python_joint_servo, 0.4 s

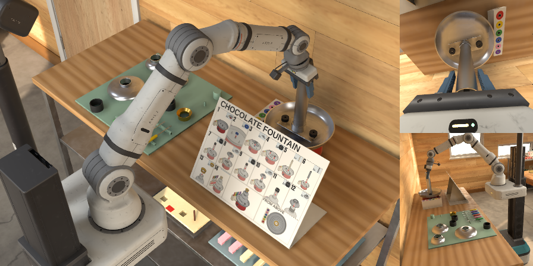R joints 12 37 77 2 49 -5, 736 -138 267, 29 -4 -96, 13 99 0, 53. Torso joints 532. Base. Camera -453 -906 1384, 50 53 -68, 71 -71 -3
arm.servo_j([0.208, 0.648, 1.344, 0.029, 0.855, -0.092])
arm.gripper.move(0.053)
torso.move(0.532)
base.move(0.000, 0.000, 0.000)

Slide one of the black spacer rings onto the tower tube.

arm.servo_j([0.202, 0.601, 1.301, 0.024, 0.944, -0.081])
